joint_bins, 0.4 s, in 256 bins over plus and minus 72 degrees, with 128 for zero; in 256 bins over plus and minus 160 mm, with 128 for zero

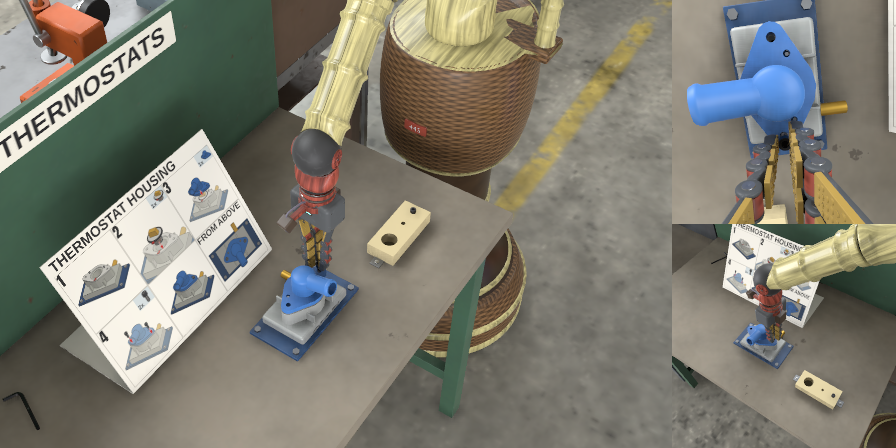R joints -9 43 14 74 0 49 -167, 735 113 111, 1 0 -100, -6 -100 0, 10. Torso joints 270. Camera 1595 790 1405, -54 -40 -74, -59 81 -1

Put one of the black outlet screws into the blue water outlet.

128 129 128 127 129 128 148 0 128
